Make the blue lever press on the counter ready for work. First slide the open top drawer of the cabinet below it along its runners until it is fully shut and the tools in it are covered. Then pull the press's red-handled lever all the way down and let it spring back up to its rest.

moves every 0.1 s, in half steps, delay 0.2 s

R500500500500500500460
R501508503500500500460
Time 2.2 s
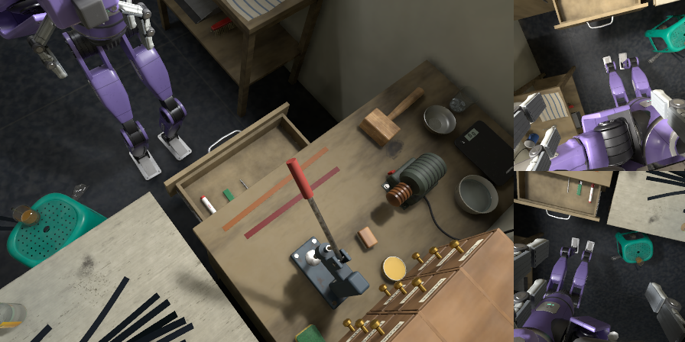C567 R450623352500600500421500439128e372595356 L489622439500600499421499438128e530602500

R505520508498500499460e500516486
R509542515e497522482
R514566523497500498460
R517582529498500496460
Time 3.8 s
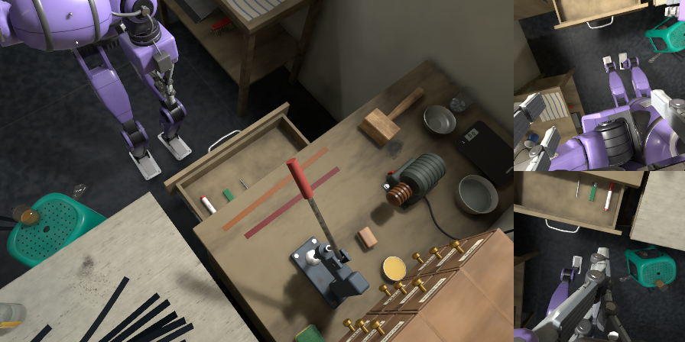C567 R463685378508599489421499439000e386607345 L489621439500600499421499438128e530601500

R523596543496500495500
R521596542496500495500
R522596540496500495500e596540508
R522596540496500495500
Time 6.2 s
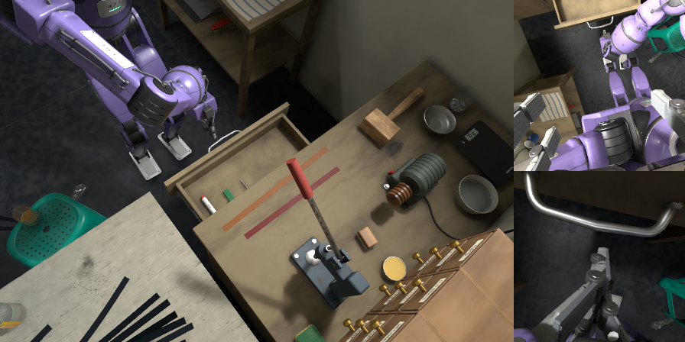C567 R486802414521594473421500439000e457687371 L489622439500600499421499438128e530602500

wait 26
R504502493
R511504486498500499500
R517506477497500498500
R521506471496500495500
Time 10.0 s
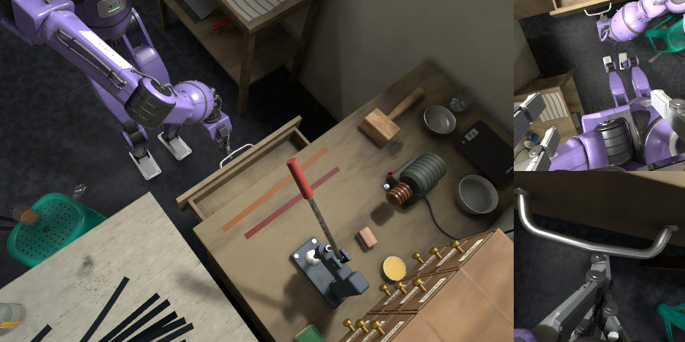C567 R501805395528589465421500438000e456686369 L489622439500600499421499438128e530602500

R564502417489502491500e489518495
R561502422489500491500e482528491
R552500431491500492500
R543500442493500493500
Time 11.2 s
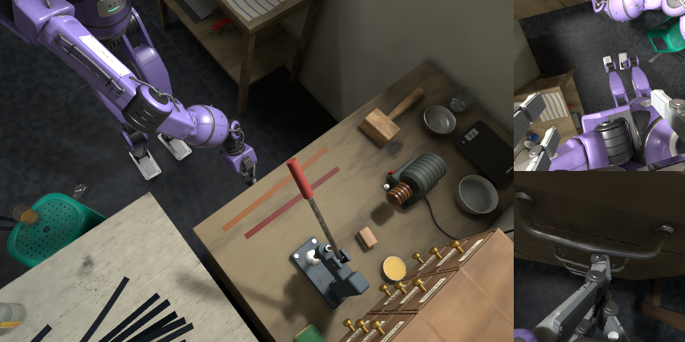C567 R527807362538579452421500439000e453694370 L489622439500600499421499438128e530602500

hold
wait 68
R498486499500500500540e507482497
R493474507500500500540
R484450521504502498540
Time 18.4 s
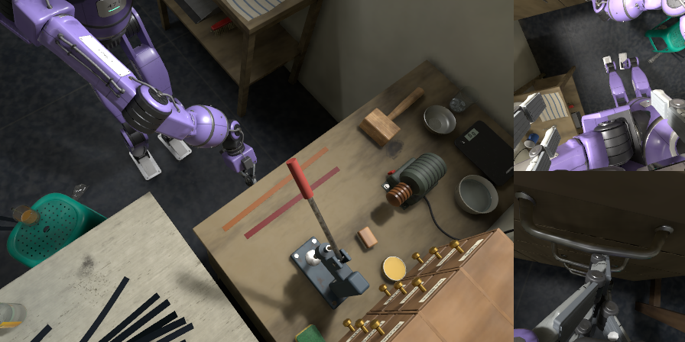C567 R527807362538579452421500438000e453694370 L489622439500600499421499438128e530602500

R476428530509504494540
R474410526516506486540e476426440
R469408523525508483540e458422431
R470406510531510481540e441426425
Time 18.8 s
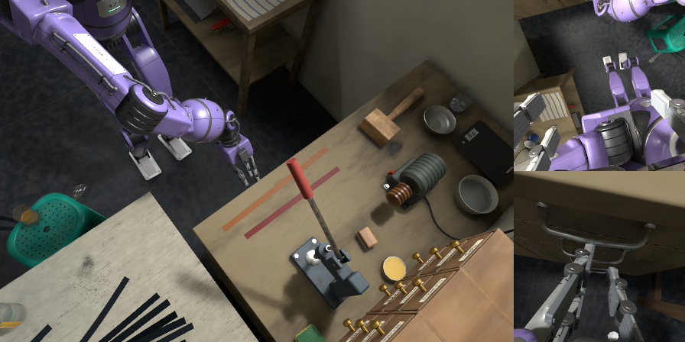C567 R522795367540580455420506440034e452685364 L489621439500600499421499438128e530602500

R477400495532510480537e428430427
R481404481531510481500e419436433
R488402466531510481500e414438441
R492408457531510481500e410444448
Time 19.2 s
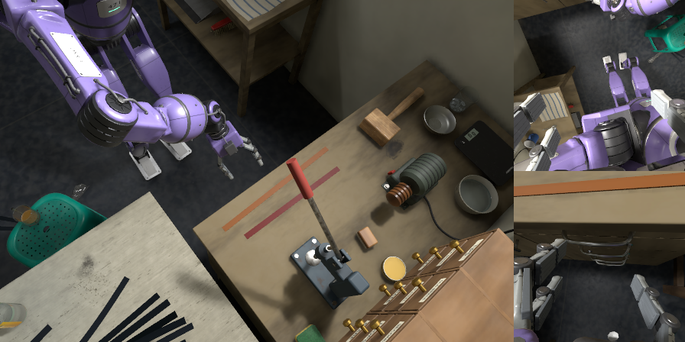C567 R517777368548582468419527448095e440669348 L489622439500600499421499438128e530602500

R495414447531510481500e409450457
R499414441529510480500e412452466
R499416441529510480500e421452476
R499418441531510481500e430454484
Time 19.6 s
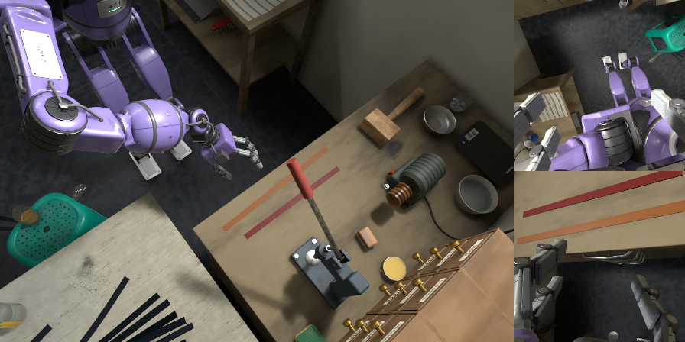C567 R515756359558580483421549463095e421656337 L489622439500600499421499438128e530602500

R500416439531510481500e435452490
R500418439529508480500e447446498
R500418439529508480500e467432508
R501420442529510480500
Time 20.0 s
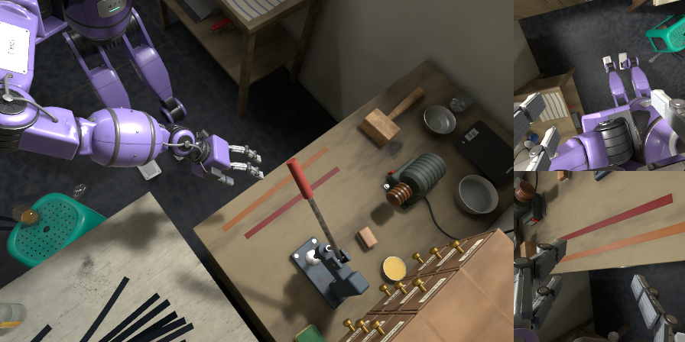C567 R515737346568573495427567483095e404646333 L489622439500600499421499438128e530602500

R502418440529510480500
R500418439529510483500e524408536
R503412438528510482500e515436528
R506418442528508482500
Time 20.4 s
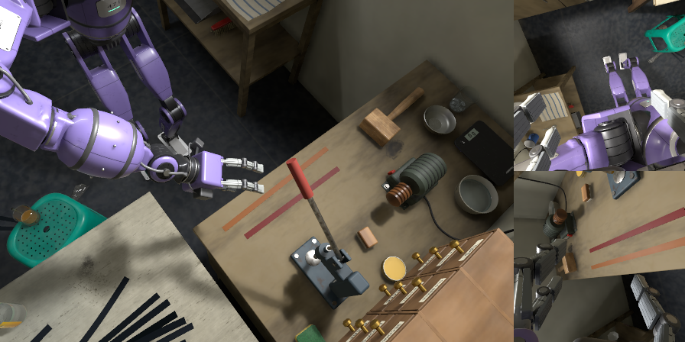C567 R515717330580560506440580507095e401629336 L489622439500600499421500438128e530602500

R513416445529508480500
R526418450529510480500
R542424460528510482500
R565442487524508484500
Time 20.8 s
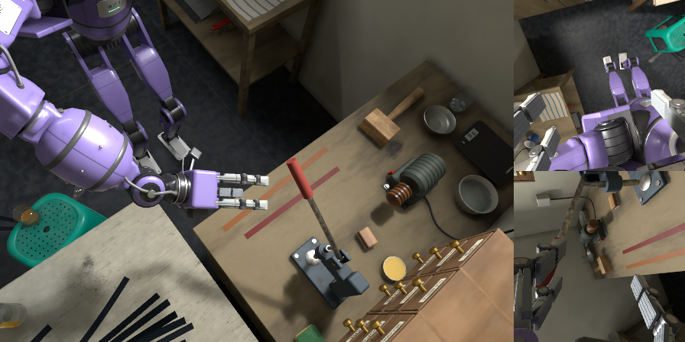C567 R517697317588545512453583530095e403618341 L489622439500600499421499438128e530602500

R582466512517506487500e561510512
R585488527509504494500e567508518
R576502536
R561510534
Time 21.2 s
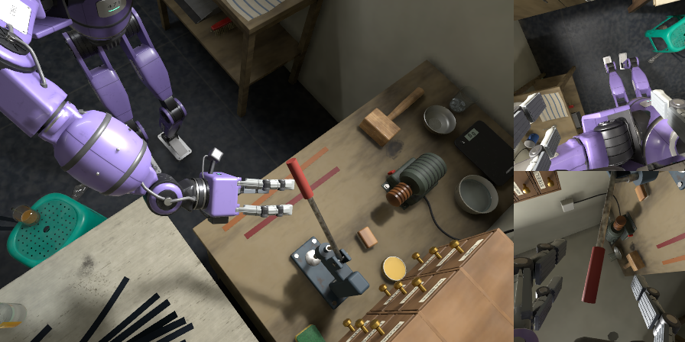C567 R532686316593534514464581545095e412620343 L489621439500600499421500438128e530602500

R549508528
R535508520
R525506516
R515502507
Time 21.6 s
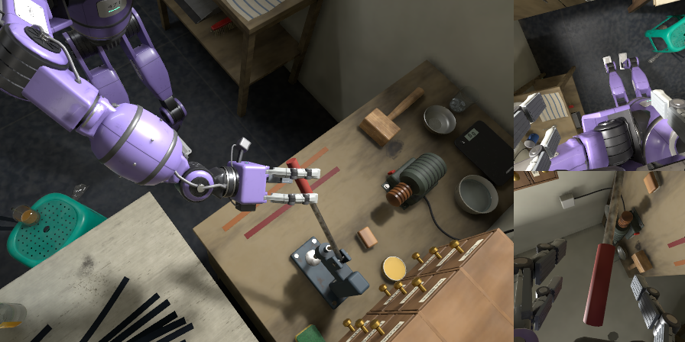C567 R544688322593534514464581546095e422623345 L489622439500600499421499438128e530602500

hold
hold
hold
hold
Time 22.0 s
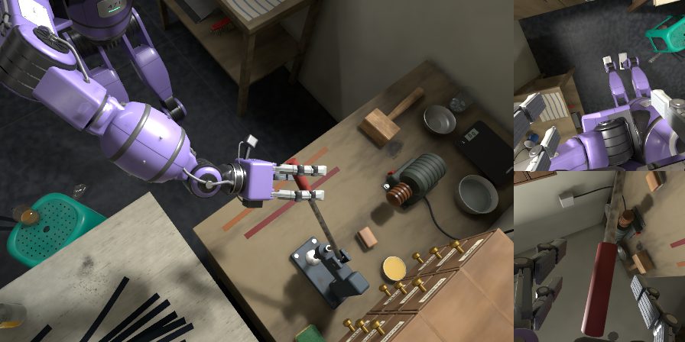C567 R548688324593534514464581545095e425624346 L489622439500600499421499438128e530602500

R501500503500500500460
R502502504500500500460
R502502504500500500460
R502504504
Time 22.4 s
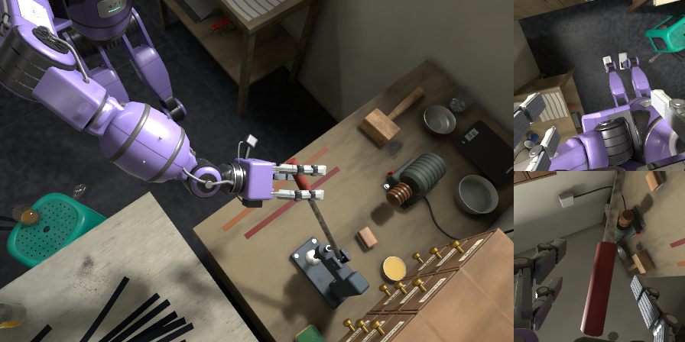C567 R548688324593533514464581545095e425624346 L489622439500600499421499438128e530602500

R500508504498500499500
R495514508494500494460
R490524512488500490460
R485536517484500488460
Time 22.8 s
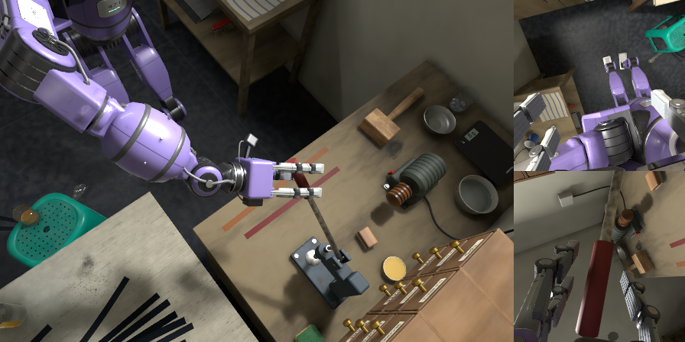C567 R548690325594533513465582544055e424625345 L489622439500600499421499438128e530602500

R484546518482500484469e465562466
R484552518480500483500
R485554517479500484500
R486556515479498484500
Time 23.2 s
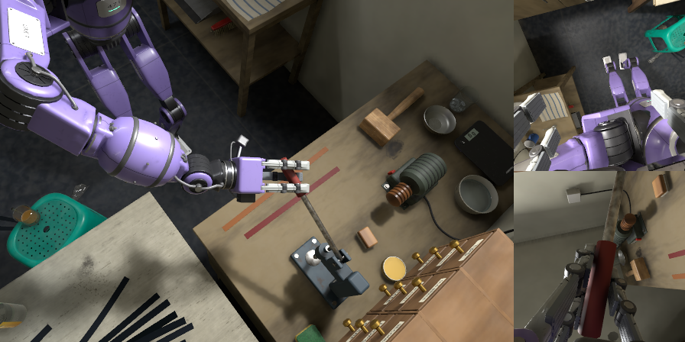C567 R545698329597524509475591533023e417636338 L489621439500600499421499438128e530602500

R488558511479498484500e504556493
R490560508479498484500e511556497
R491560506479498484500e512558500
R495560504479498484500e517566503
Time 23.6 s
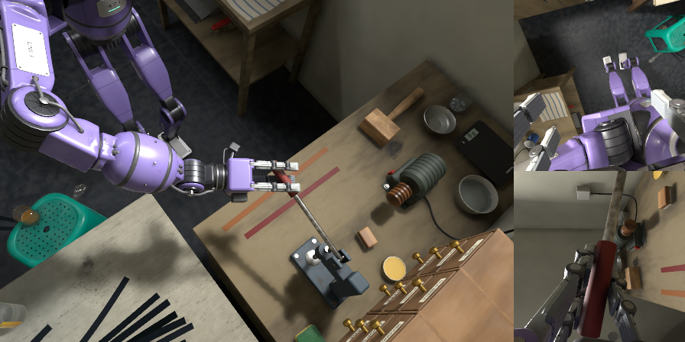C567 R542711333599512506487598516023e414650335 L489622439500600499421499438128e530602500

R497560501479498484500e516564508
R499558497479500484500e520566513
R501552494482500487500e519562514
R503546492486500489500e519554514
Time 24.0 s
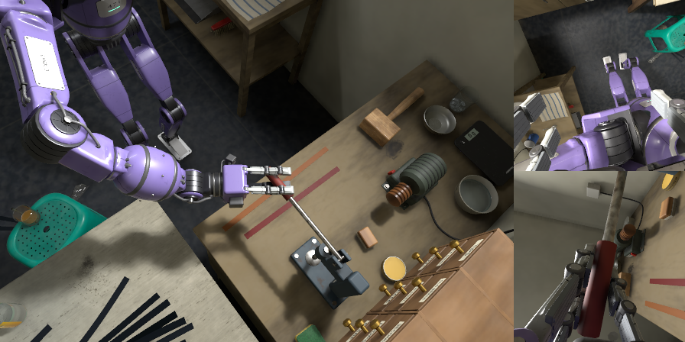C567 R541724334600499505501600499022e418665336 L489621439500600499421499438128e530602500

R503536492489500491500
R503528492492500495500
R503520492493500496500
R501514494495500497500
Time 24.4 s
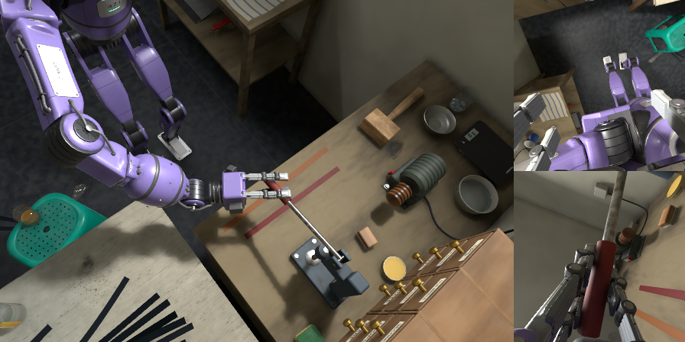C567 R542733334599491506510599487022e422677339 L489622439500600499421499438128e530602500

R501514494
hold
hold
hold
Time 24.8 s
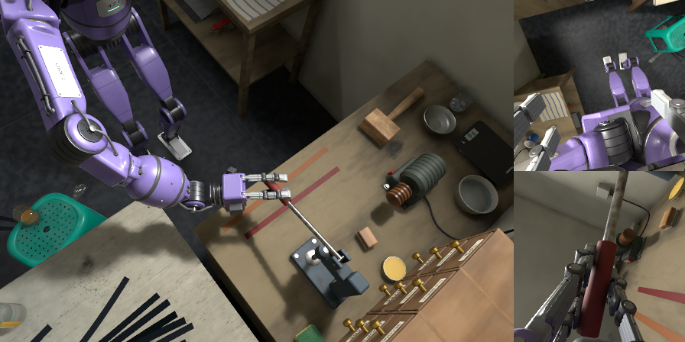C567 R542733334599489507512598486022e423680340 L489621440500600499421499438128e530602500

R500506496502500504540
R500494496507500507540
R499470497514500511540
R498446499523500517540e479426480
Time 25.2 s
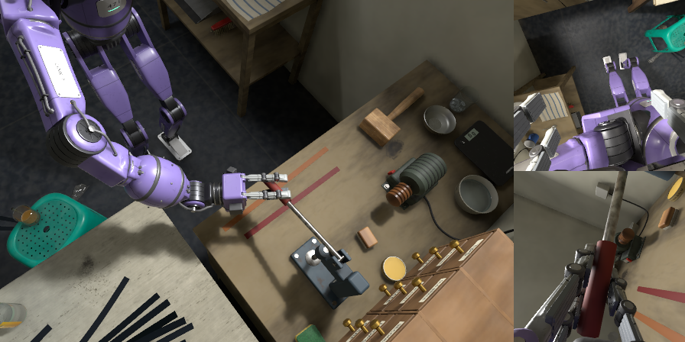C567 R542733334599491506510599486022e422680340 L489622440500600499421499438128e530602500

R499432502526500519540e480410483
R501430503527498521540e480410487
R504432498527498521540e481416493
R507432493527500521540e485422498
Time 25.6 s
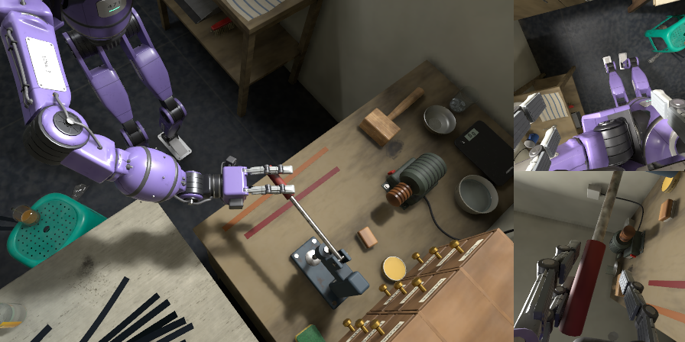C567 R542721333600502505498600503065e418666336 L489621439500600499421499438128e530602500

R509432489525500520540e489426503
R508430484523498519540e493426507
R497424475523498517528e489424510
R479418461521500516500e480416513
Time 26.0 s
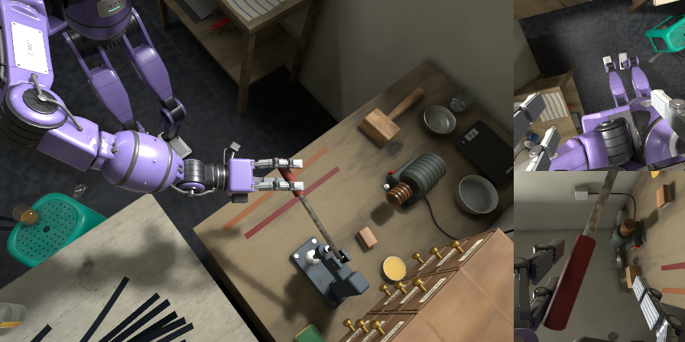C567 R543706331598517507482596523109e415648335 L489622439500600499421499438128e530602500

R449428461516500512500e462416512
R421444464512500510500e441428508
R405464471e430448503
R404468473e409470498
